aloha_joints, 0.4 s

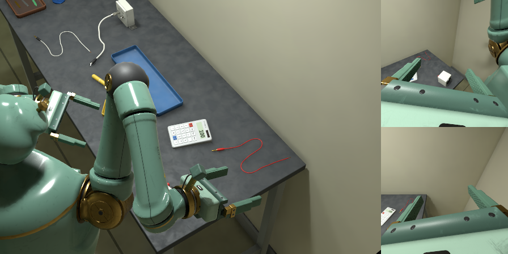R joints 154 1 40 139 -48 -121 90, 108 -544 488, 64 -70 -31, -65 -71 27, 110. L joints 82 22 -60 140 -134 63 4, 286 -103 360, 7 -94 -32, -98 0 -20, 110. Torso joints 331. Base. Camera -485 -581 1414, 61 15 -78, 24 -97 0
[1.423, 0.387, -1.043, 2.438, -2.338, 1.100, 0.078, 1.00, 2.684, 0.014, 0.706, 2.432, -0.839, -2.111, 1.565, 1.00, 0.331, 0.000, 0.000, 0.000]

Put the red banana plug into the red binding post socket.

[1.423, 0.387, -1.044, 2.436, -2.336, 1.099, 0.076, 1.00, 2.683, 0.013, 0.708, 2.433, -0.838, -2.110, 1.565, 1.00, 0.331, -0.061, -0.067, 0.136]
